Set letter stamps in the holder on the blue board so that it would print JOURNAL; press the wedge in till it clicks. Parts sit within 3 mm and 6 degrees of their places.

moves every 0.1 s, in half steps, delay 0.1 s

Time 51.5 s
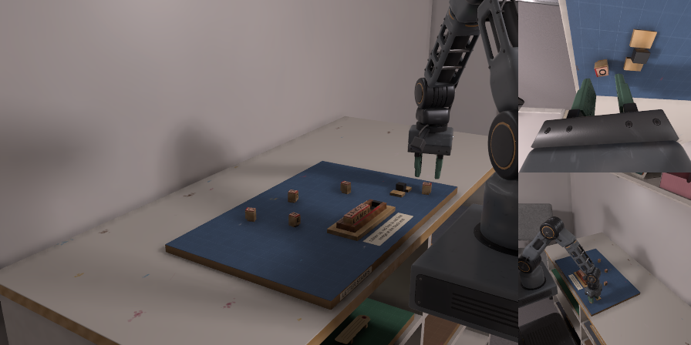C520 R598622580500600500406500534034e604508525

R501520497
R499524498
R500520500500498500500
R500512500
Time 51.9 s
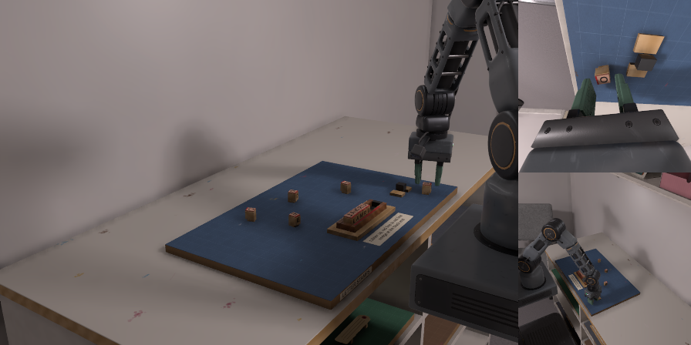C520 R598627580500600500406500534034e604510527

R500506500
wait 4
R500500500500500500466
hold
hold
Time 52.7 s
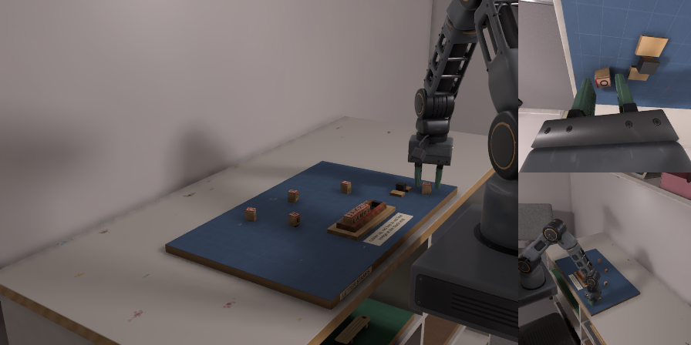C520 R598628580500600500406500533034e604511528

hold
hold
hold
hold
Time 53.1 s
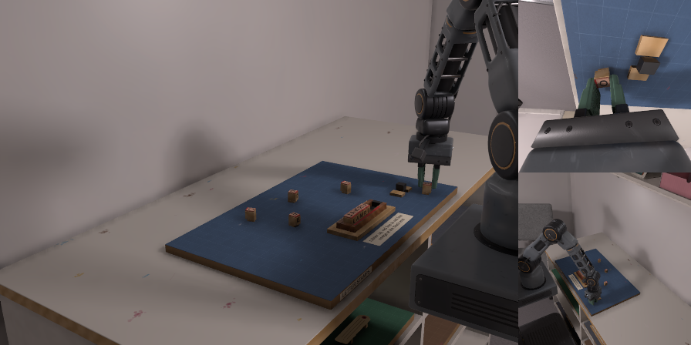C520 R598628580500600500406500533019e604511528

hold
R500496500
R500488500
R500476500
R500462500
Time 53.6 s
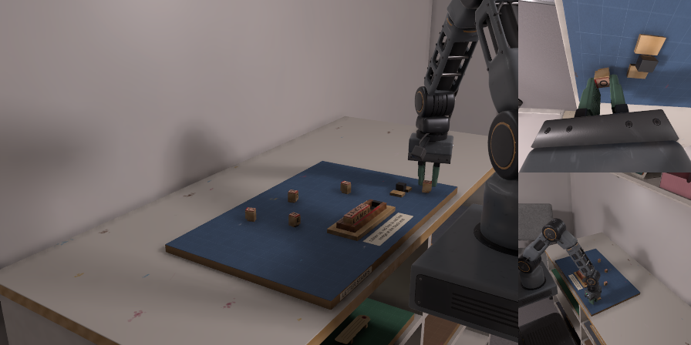C520 R598626580500600500406500533019e604510528

R493458495500502500500
R483460484500504500500
R464472469500508500500
R441488451498512501500
